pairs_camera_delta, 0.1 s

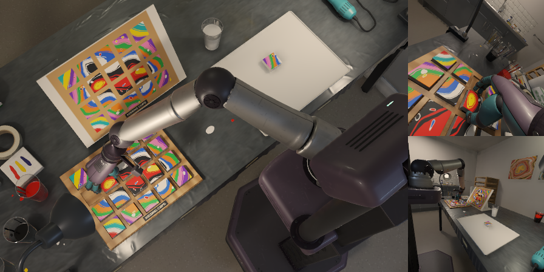R -308 144 1451, 0 34 94, -78 58 -21, 53, tips 16 17 124, 24 85 126, 6 85 126, -10 43 56, -22 42 51. Base. Camera 1448, 0 -34 -94

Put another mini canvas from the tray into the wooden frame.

position x=-2 y=-2 z=-14 grip=+1 thumb thumb_x=+0 thumb_y=-1 thumb_z=+0 index index_x=+0 index_y=+0 index_z=+0 middle middle_x=+0 middle_y=+0 middle_z=+0 ring ring_x=+0 ring_y=+0 ring_z=+0 little little_x=+0 little_y=+0 little_z=+0 | base forward=+0 left=+0 turn_left=+0.0
